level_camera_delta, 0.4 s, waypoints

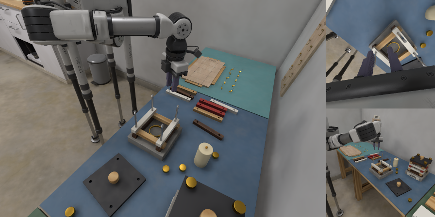R 56 377 532, 0 100 0, 48 0 -88, 31. Base. Camera 613, 4 69 73, 100 -6 0

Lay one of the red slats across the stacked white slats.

R610547551501552499500 B500500500
